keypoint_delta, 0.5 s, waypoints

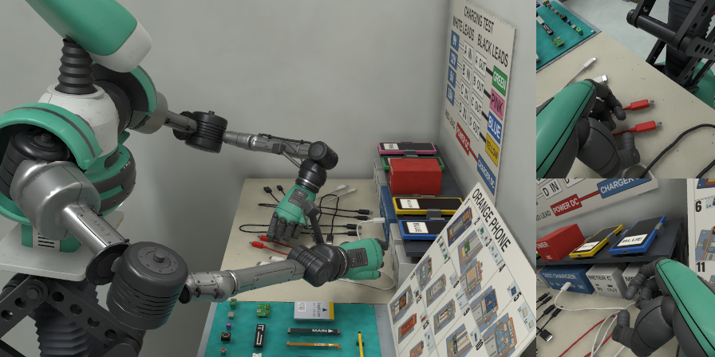R 173 633 1199, 6 51 86, 99 -15 2, 6, tips 17 31 106, 18 62 108, 6 43 74, -10 40 66, -21 39 60. L 3 697 1407, -31 93 22, 39 -8 92, 9, tips 18 -30 106, 18 -64 107, 7 -43 74, -10 -40 66, -21 -39 59. Base. Camera 714, -1 36 93, 100 2 0

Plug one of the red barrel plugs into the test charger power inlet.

R500500500496501500505500500t500500500i500500500m500500501r500499500l500500500 L495520500499502489496497500t500498500i500503500m500500500r500500500l499500500
